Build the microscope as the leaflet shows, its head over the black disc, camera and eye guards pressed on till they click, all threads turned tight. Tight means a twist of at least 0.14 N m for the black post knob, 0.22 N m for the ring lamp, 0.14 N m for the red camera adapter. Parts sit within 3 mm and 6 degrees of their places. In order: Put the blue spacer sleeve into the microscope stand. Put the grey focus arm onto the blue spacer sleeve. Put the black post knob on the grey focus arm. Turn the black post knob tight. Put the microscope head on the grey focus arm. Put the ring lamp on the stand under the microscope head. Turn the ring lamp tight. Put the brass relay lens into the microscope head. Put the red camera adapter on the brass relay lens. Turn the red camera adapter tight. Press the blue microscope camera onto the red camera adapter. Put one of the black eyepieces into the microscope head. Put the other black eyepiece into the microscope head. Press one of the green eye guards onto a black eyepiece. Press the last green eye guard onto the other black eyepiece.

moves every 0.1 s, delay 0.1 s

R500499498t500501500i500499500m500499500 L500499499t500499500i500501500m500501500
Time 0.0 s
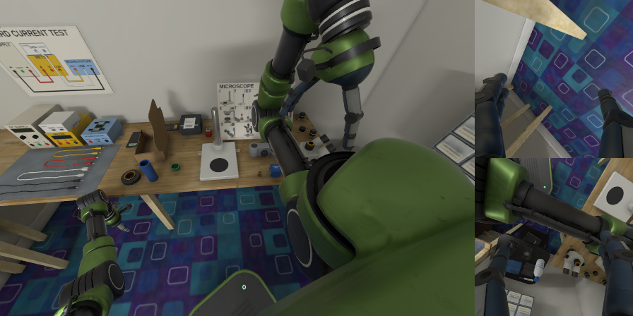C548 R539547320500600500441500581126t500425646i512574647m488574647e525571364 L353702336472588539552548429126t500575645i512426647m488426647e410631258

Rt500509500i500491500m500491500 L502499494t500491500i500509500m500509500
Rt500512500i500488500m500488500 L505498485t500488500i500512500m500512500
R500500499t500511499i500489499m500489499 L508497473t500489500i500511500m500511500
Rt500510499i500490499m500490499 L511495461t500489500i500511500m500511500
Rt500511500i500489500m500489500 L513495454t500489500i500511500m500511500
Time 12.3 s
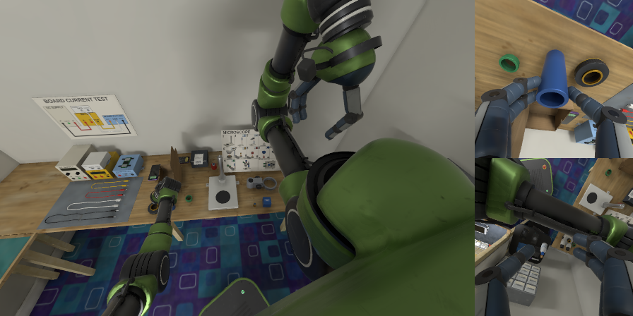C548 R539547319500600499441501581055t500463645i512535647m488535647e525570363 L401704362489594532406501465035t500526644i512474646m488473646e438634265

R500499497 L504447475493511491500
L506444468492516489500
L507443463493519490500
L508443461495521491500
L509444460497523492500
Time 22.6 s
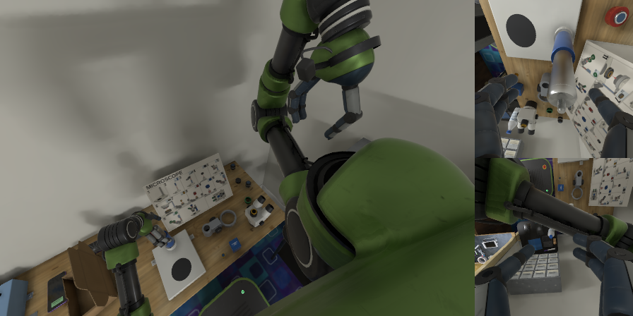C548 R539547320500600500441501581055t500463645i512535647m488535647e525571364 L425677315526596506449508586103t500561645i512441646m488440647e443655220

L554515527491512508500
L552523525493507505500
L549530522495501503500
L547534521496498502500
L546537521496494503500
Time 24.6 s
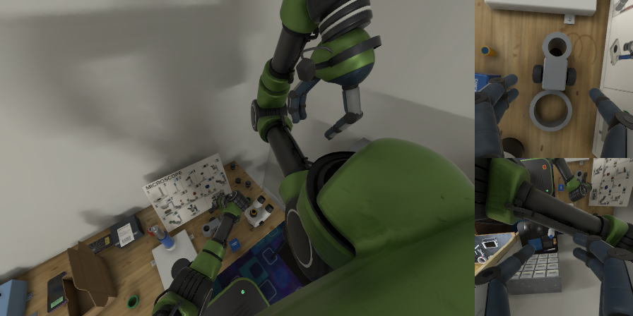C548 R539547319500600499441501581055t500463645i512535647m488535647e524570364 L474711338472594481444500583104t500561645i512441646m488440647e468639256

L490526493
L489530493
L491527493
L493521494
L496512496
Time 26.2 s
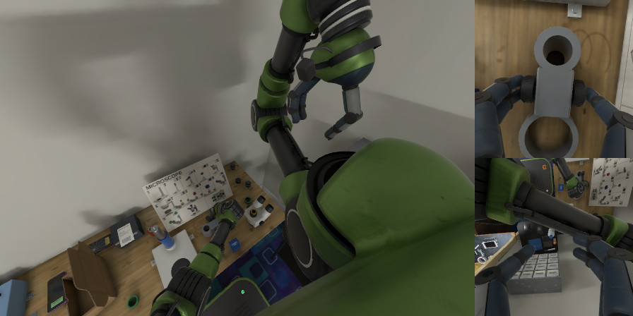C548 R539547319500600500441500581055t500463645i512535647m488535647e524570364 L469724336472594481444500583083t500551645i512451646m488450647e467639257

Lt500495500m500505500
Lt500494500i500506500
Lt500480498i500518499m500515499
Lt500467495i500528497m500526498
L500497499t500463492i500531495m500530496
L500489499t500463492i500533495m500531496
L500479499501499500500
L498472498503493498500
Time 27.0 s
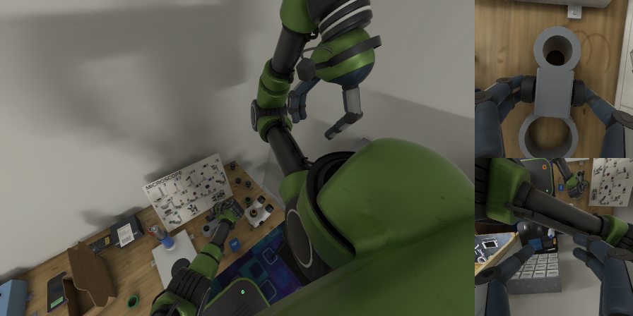C548 R539547319500600499441501581055t500463645i512535647m488535647e524570363 L469722336472594481444500583077t500547645i512452646m488452646e466640255

L496473496505484494500
L494477496507475490500
L493482496508468487500
L494487496508465486500
L494490496508464486500
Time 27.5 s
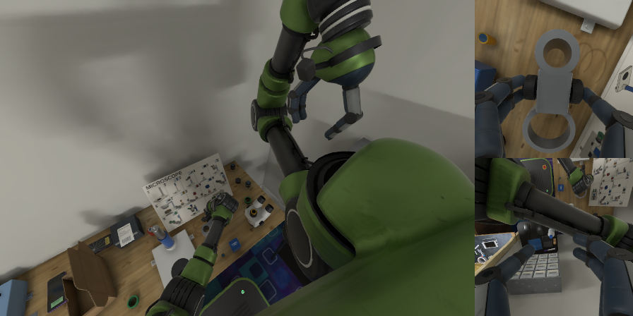C548 R539547319500600500441500581055t500463645i512535647m488535647e524570364 L468713334494599484417504556077t500547645i512452646m488452646e461644251

L495491496508463486500
L495491496508463486500
L496492496508463486500
L496492496508464486500
L495491497507464486500
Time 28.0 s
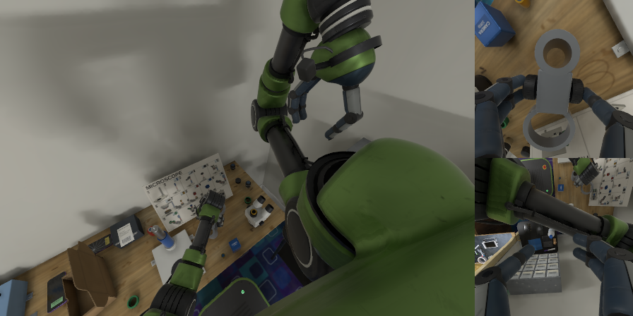C548 R539547319500600500441501581055t500463645i512535647m488535647e524570364 L467711334520598502402520503077t500547645i512452646m488452646e456647247

L495491496506463486500
L495491496505463486500
L495491495504463486500
L495490494504463486500
L495489494503463486500
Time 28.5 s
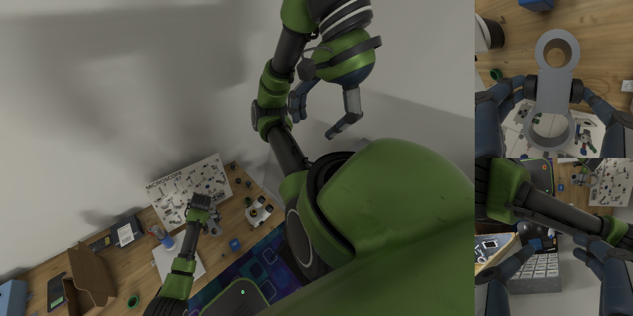C548 R539547319500600499441501581055t500463645i512535647m488535647e524570364 L465707333533591526422542453077t500547645i512453646m488452647e451650240

L495489493502463486500
L494488492502463485500
L494487491501463485500
L494485491501463485500
L493483491500463485500
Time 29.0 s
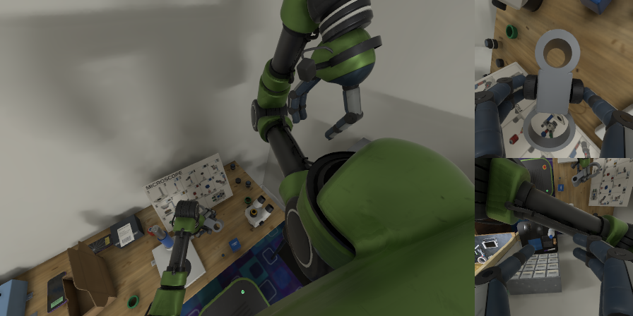C548 R539547319500600499441501581055t500463645i512535647m488535647e524570364 L463702331531582548472556422077t500547645i512453646m488453647e448653231

L492482489499463485500
L491480489498463485500
L491478489498463485500
L490475488497463486500
L488473487497463486500
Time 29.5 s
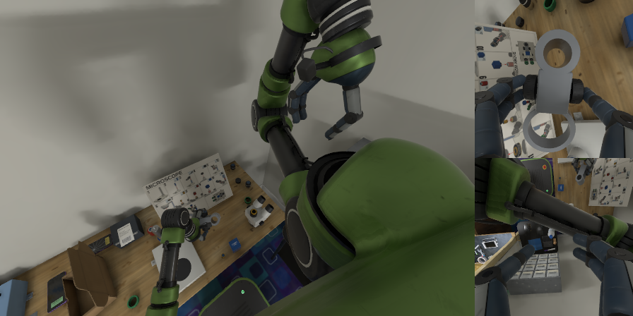C548 R539547319500600499441501581055t500463645i512535647m488535647e524570364 L458694327517578560532553421077t500547645i512453646m488453647e447655222

L486469486496463487500
L483467485495463487500
L481463483495463488500
L479462481494462489500
L476459480494462490500
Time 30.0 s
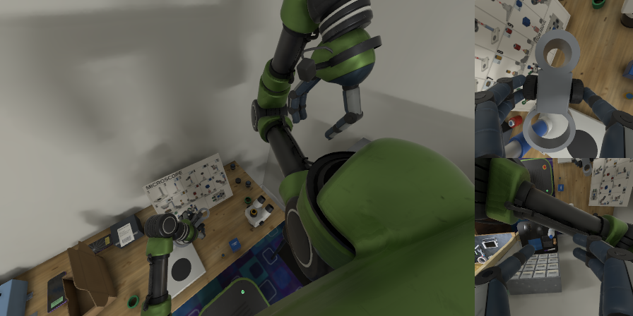C548 R539547319500600499441501581055t500463645i512535647m488535647e524571364 L450679320497582558580536452077t500547645i512453646m488452647e447656215

L474458478494462491500
L472458477494462491500
L470459476495461490500
L468462476496461490500
L468464475497462489500
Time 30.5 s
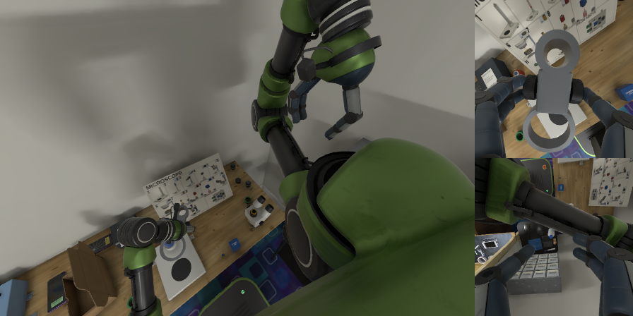C548 R539547320500600499441501581055t500463645i512535647m488535647e525571364 L437662311480588543598520505077t500547645i512453646m488452647e446656215

L468468476499462488500
L469473477500463487500
L474484481501468489500
L480495485501476491500
L488507491501486495500
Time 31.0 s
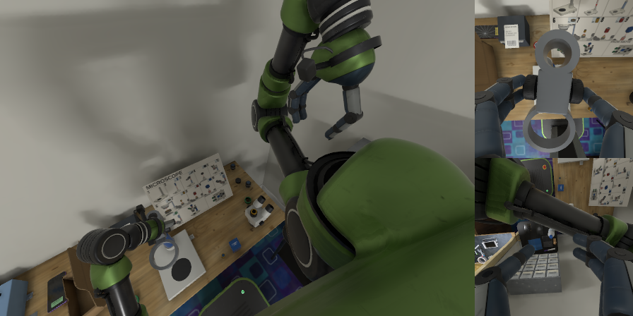C548 R539547320500600500441501581055t500463645i512535647m488535647e525571364 L425653302478593530584502554077t500547645i512453646m488452647e445656213

L494512495
L499511497500498500500
L500504498
hold
hold
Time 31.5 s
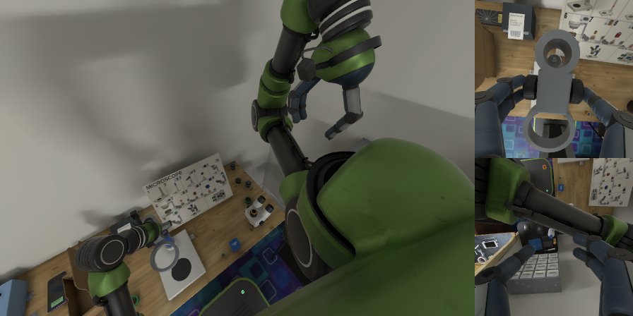C548 R539547320500600500441501581055t500463645i512535647m488535647e525571364 L423657301478593529581501559077t500547645i512453646m488452647e446657209

L499496499497500498500
L499495499493500496500
L498494500491499494500
L498495501491499494500
L498501500494499496500
L500508499497500498500
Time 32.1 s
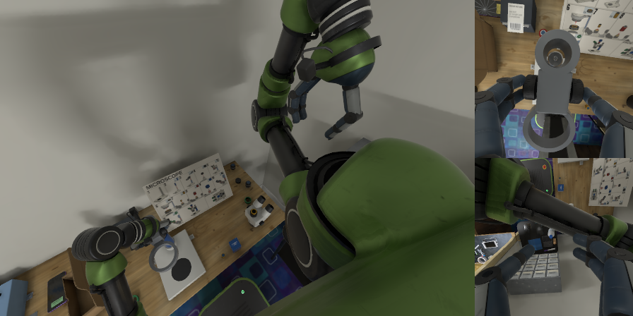C548 R539547320500600500441501581055t500463645i512535647m488535647e525571364 L423656301484597519581501559077t500547645i512453646m488452647e443656218

L500509498
L500506498
L500503498
L500503498
L500503499
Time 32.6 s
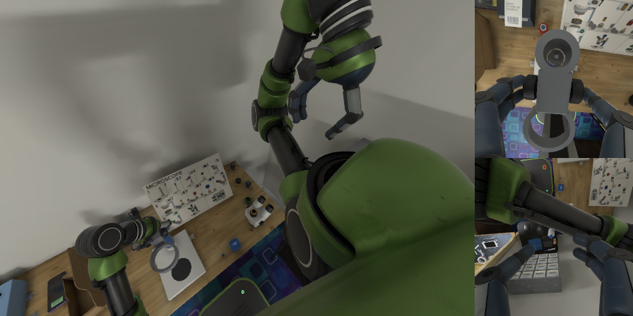C548 R539547320500600500441500581055t500463645i512535647m488535647e525571364 L422660301485597517581502559077t500547645i512453646m488452647e444656216

L500503499
L501503498
L501502498
hold
L500499498
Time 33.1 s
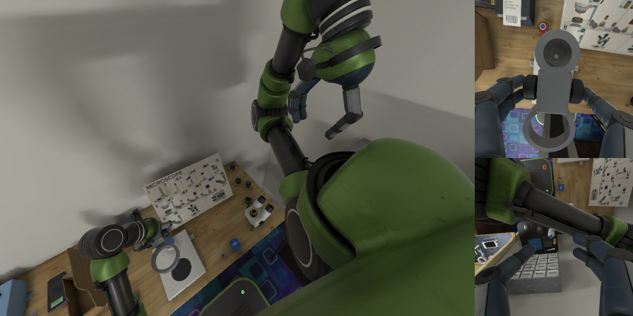C548 R539547320500600500441501581055t500463645i512535647m488535647e525570364 L423662301485597517581502559077t500547645i512453646m488452647e444656215

hold
hold
hold
L500507498
L500516498
L500527498
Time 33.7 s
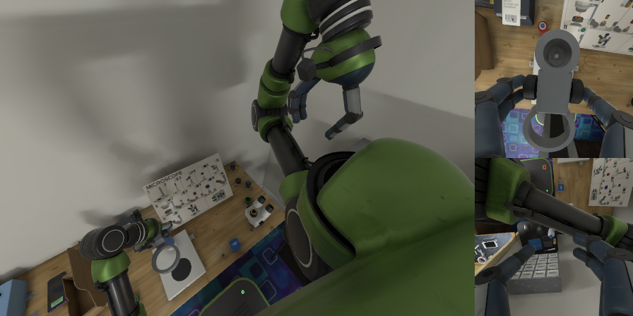C548 R539547320500600500441501581055t500463645i512535647m488535647e525571364 L422665301485597517581502559077t500547645i512453646m488452647e445656213

L500531499
L500534498
L500533498
L501526498
L501517498
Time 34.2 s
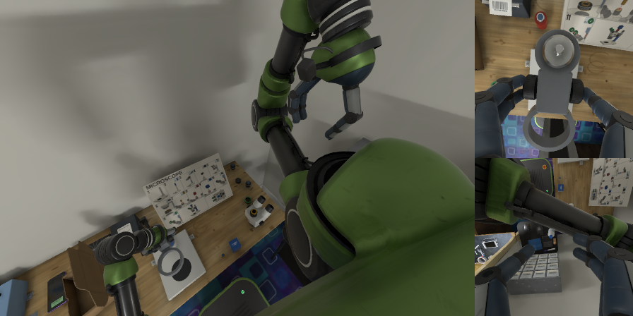C548 R539547320500600500441500581055t500463645i512535647m488535647e525571364 L422680301485597517581502559077t500547645i512453646m488452647e448657206

L501507498
hold
L500500498
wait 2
R499501500497500500500 L500501498t500480498i500516499m500516499
R498503502493500500500 L500500498t500500501i500500501m500500501
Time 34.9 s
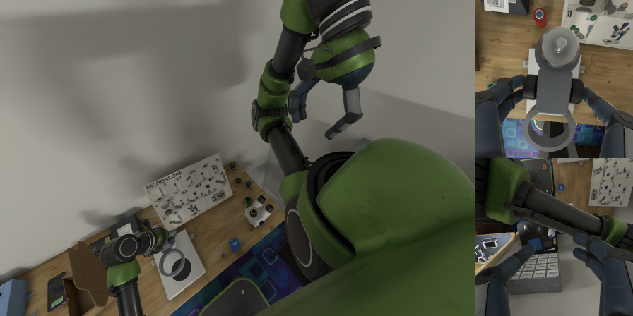C548 R539547320500600499441501581055t500463645i512535647m488535647e524571364 L422682301485597518581502559078t500547645i512452646m488452647e448657205

R498504504489501500500 Lt500501500i500499500m500499500
R498506506486501500500 Lt500502500i500498500m500498500
R496510510478501499500 Lt500503500i500497500m500497500
R495515514470502499500 L501498499t500508500i500492500m500492500
R493518517463502500500 L502488497t500516500i500485500m500485500
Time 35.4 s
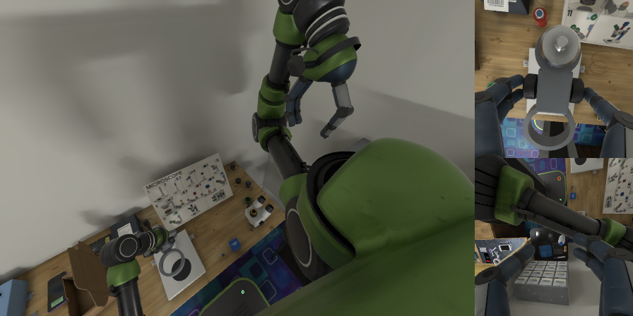C548 R537551323501596471442524578055t500463645i512535647m488535647e526587362 L422682301485597517581502559088t500553645i512447647m488447647e448657206

R493520519461503500500 L504478495500501500500t500515500
R493522519461503501500 L509470489501504504500t500509500
R494523519461504501500 L516472481501509508500
R494524518461504501500 L527489470500517511500
R493525518461505501500 L535510461498524514500
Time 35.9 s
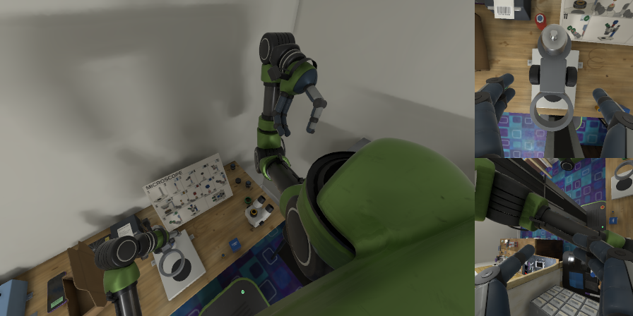C548 R534560331497560420445566552055t500463645i512535647m488535647e530615348 L428673295479596520586508551115t500567645i512435647m488435647e449657201

R492526518461505501500 L535527455495529517500
R492527518461505501500 L528534452494530520500
R492528519461506501500 L512538452493526523500
R492530519461507501500 L498539454493520524500
R492531520461508500500 L490534462495514521500
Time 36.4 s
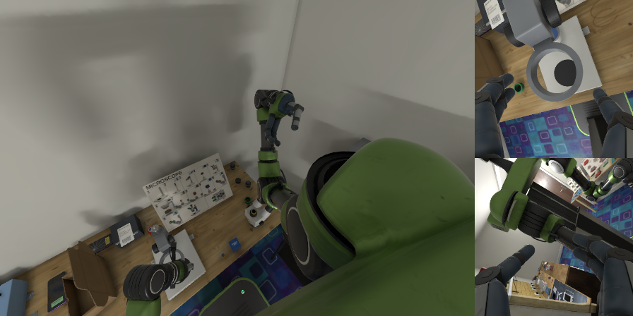C548 R531571340489502401447584508055t500463645i512535647m488535647e532637329 L437687275458588524591540511115t500567645i512435647m488435647e450652176

R491532520461508500500 L490525472497509515500
R492533520461509500500 L493514484499505508500
R491535520462510500500
R491537521462511499500
R491538522462512498500
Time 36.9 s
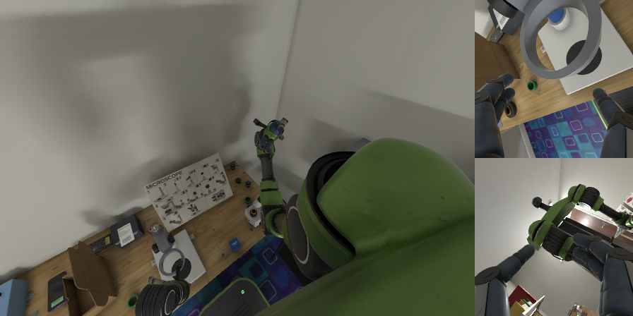C548 R526585351475446420445576465055t500463645i512535647m488535647e535650306 L434694268449582526585552502115t500567645i512435647m488435647e448649168

R491540522462512497500
R491541522463513496500
R491543523463514495500
R491541523465514494500
R494529516476510495500
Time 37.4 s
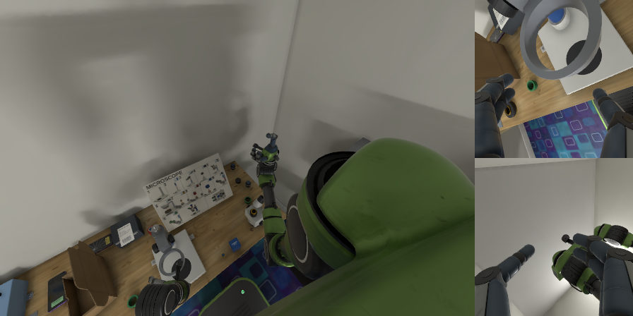C548 R522603363459414469439551440055t500463645i512535647m488535647e536656284 L434694269449582526585552502115t500567645i512435647m488435647e448649168

R497514507
R499503501497501499500
hold
hold
hold
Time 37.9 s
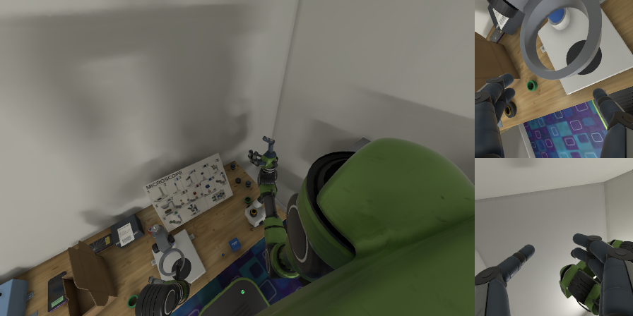C548 R521607366456413480437546437055t500463645i512535647m488535647e537656280 L434694269449582526585552502115t500567645i512435647m488435647e448649168

hold
L501500499
R500498499
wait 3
R497516508488505497500
R493534518475511493500
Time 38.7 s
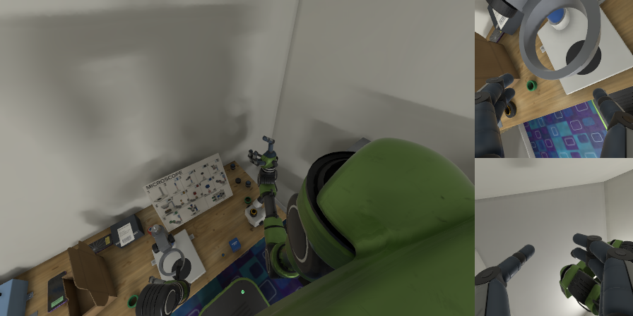C548 R521607366456412480437546437055t500463645i512535647m488535647e537656279 L434694269449582526585552502115t500567645i512435647m488435647e448649168

R491548525467515489500
R490551527466515487500
R490552528466514485500
R489553529467514483500
R490553529468513481500
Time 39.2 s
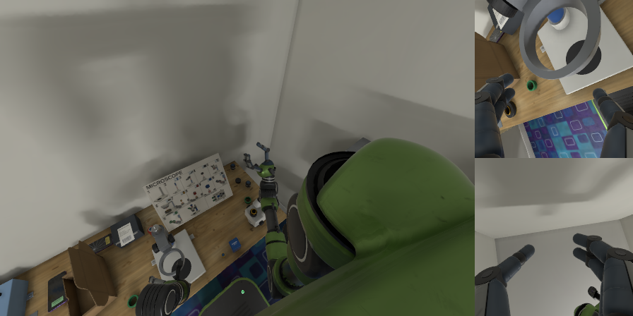C548 R516628380442425532430526434055t500463645i512535647m488535647e537656264 L434694269449582526585552502115t500567645i512435647m488435647e448649168

R490553528469511479500
R491553527470510478500
R491553527471509477500
R491554526472507475500
R491554525472505474500
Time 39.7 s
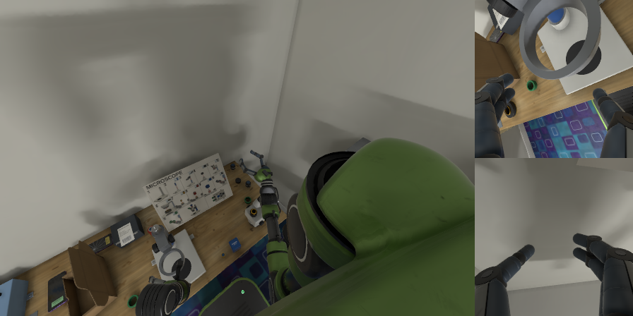C548 R511654393433471568426519435055t500463645i512535647m488535647e537656260 L434694269449582526585552502115t500567645i512435647m488435647e448649168

R491554524472504472500
R492554523472502471500
R493553521472500471500
R494552519472498471500
R493551516472496470500
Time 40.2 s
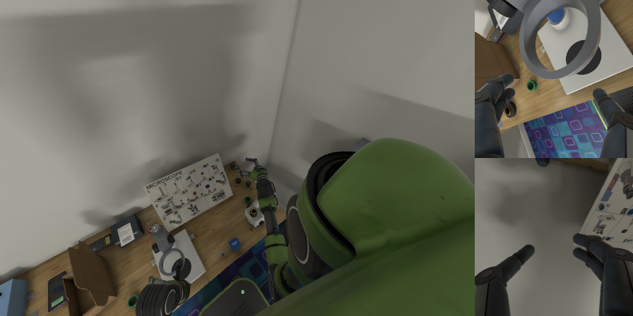C548 R507680404436531570432521429055t500463645i512535647m488535647e537657269 L434694269449582526585552502115t500567645i512435647m488435647e448649168

R493550515472495470500
R494548514472494470500
R494545514472493471500
R494542512472491472500
R495539510473491474500
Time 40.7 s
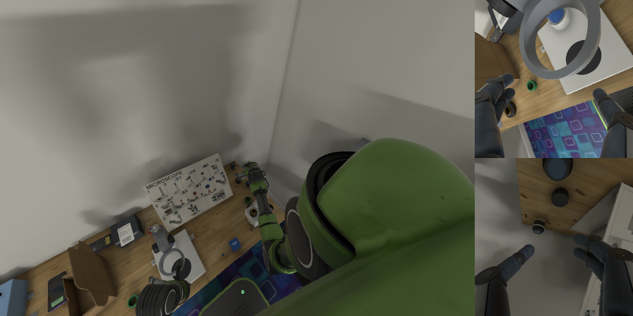C548 R505704411457581540449515416055t500463645i512535647m488535647e533655291 L434694269449582526585552502115t500567645i512435647m488435647e448649168

R496530507477493479500
R497521504482495484500
R499512501488496490500
R500507500493497493500
hold
